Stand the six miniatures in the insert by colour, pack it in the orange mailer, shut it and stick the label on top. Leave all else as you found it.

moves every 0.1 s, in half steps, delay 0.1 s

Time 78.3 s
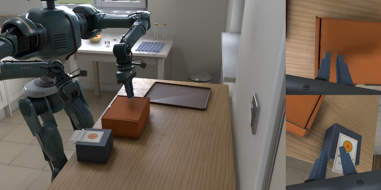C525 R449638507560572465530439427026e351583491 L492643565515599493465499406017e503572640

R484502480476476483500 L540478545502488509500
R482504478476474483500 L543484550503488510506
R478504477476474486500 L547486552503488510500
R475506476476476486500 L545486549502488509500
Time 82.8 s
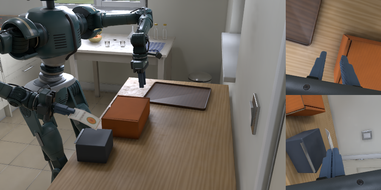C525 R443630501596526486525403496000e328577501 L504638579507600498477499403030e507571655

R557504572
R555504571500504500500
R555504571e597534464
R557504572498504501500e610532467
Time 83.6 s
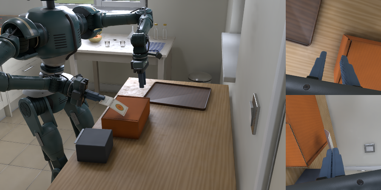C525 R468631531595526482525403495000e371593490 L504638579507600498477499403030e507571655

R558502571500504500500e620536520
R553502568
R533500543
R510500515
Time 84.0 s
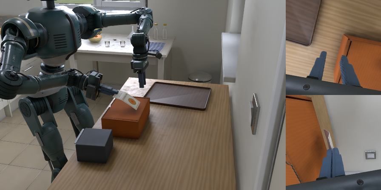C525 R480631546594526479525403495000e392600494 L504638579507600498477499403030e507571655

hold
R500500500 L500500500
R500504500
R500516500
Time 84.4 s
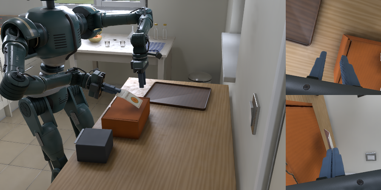C525 R480631546594526479525403495000e392600495 L504638579507600498477499403030e507571655

R500530500 L498500494
R497536500 L494504464
R493534501 L485508432e488504432
R490530500 L482510414e481504417
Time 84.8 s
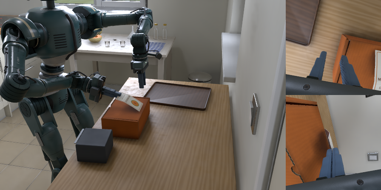C525 R480637547594526479525403495000e391604496 L503639574507600497477499403030e505571648

R488528502 L480510413e475508409
R491526502 L480510413e470512416
R494522502 L482510414e464512415
R497514500 L481512417
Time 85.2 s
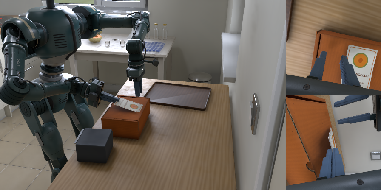C525 R478643547594526479525403495000e390607497 L499641556507600498478499403030e499573629

L483516426
R500500500 L489524452
L496534480
L502530496
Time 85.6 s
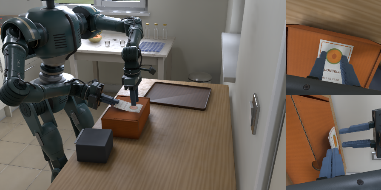C525 R478644547594526479525403495000e390607497 L496645543507600498478500403030e492578618

L500522500
hold
hold
L501506502
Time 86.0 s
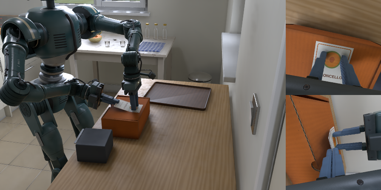C525 R478644547594526479525403495000e390607497 L496648543507600498477499403030e492579618

hold
hold
R500498500
R500496500502500499512
R500496500
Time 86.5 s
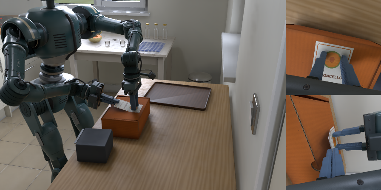C525 R478644547594525479525403495001e390607497 L496648543507600498477499403030e492579618

hold
hold
R496498501
R477494503
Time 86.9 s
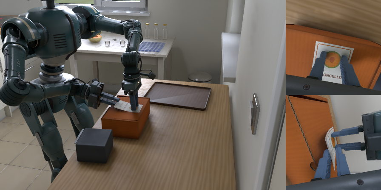C525 R478643547595525479525403494012e390607497 L496648543507600498477499403030e492579618

R463490499500498500500e478488489 L498502501
R472488479500486500500e448462475 L491492502
R487486456500472500500e415438466 L479482506
R495488440500464500500e401428470 L459482510
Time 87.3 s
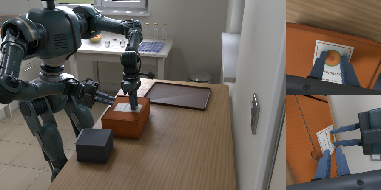C525 R472641543596525489525403497012e379600492 L494647543507600498477499403030e493578619

R496488436500464500510 L446494513
R501488429500470500500 L461514509
R502488423500476500523 L485526504
R505488424500482500500 L497520500
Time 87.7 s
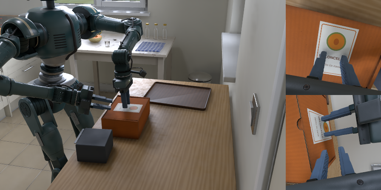C525 R472638528596525511525403502030e361589490 L486649545507600497477499403030e493579620

R506490425500486500519
R505492437500490500500 L500500500
R505496449498494501500 L496494501
R505494459500496500500 L491488502
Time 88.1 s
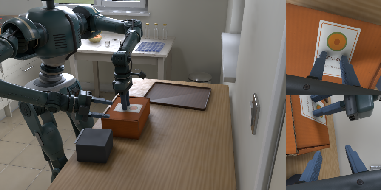C525 R473637514595526518525403505049e354590491 L486649545507600498477499403030e493579620

R505494462500494500500 L491482502e501484502
R502494467e507482496 L483486504e500484500
R502498483e509480495 L461494509e500488500
Re506490498 L450504512
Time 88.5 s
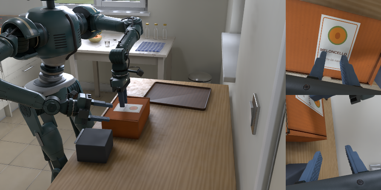C525 R473636507594526520525403506049e356586490 L481646546507600497477499403030e493576620

L469518507
L491524502
R500500500 L500516500
hold
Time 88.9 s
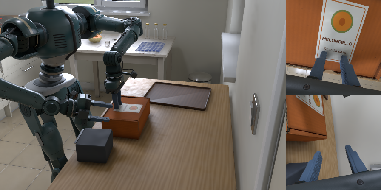C525 R473636508595526520525403506049e356585490 L477649547507600497477499403030e493577620

hold
hold
L500472500
L501444504500500500505
L507438518
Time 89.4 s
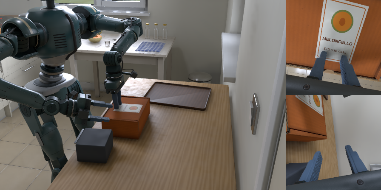C525 R473636508594526520525403506049e356585490 L477645547507600497477499403030e494574620

L512452537500500500510
L521468560
L525480575500500500509e534480570
L527486584e532480577
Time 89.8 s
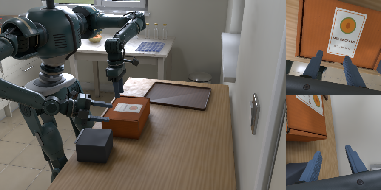C525 R473636508595526520525403506049e356586490 L480636557507600497477499403048e500569632

L527486584501500502509
L527484584
L529486582500500500509
L529486582
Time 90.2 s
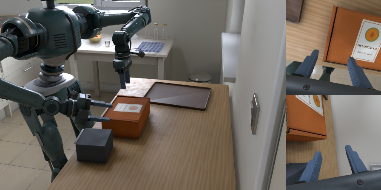C525 R473636508595526520525403506049e356586490 L486633575507600497477499403065e505567650

L525486578
L516492549503500500500e503492552
L507498518e500492516
hold
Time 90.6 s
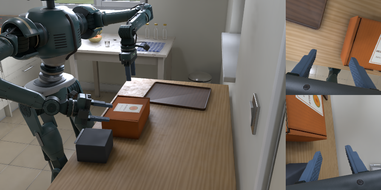C525 R473635508595526520525403506049e356586490 L491631588507600497477499403069e507565662

hold
hold
hold
hold
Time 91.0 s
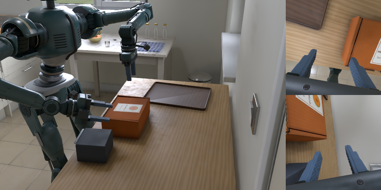C525 R473636508595526520525403506049e356586490 L491631588507600498477499403069e507565661

hold
hold
hold
hold
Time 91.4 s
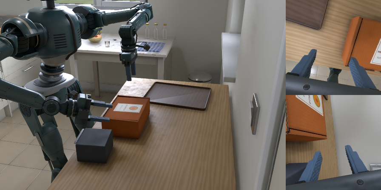C525 R473636508595526520525403506049e356586490 L491631588507600498477499403069e507565661

hold
hold
hold
hold
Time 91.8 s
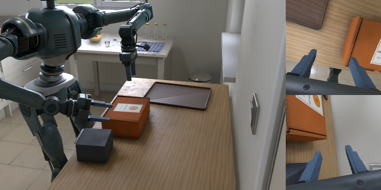C525 R473636508595526520525403506049e356586490 L491631588507600498477499403069e507565661

done
